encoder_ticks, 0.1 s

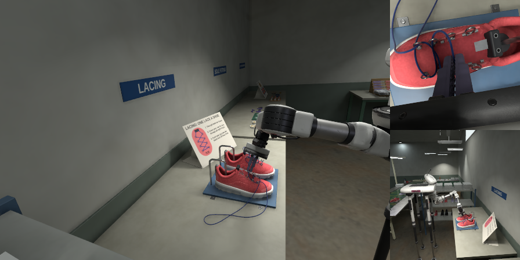R joints -23 107 107 114 99 93 -3, 691 -132 129, 28 42 -86, 95 -1 31, 4. Torso joints 676. Base. Camera 564 745 639, 40 -86 -32, -92 -39 -9
1782,3267,3267,3348,3169,3104,2016,4,676,0,0,2048

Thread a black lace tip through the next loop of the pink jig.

1787,3264,3270,3344,3171,3103,2015,0,676,0,0,2048
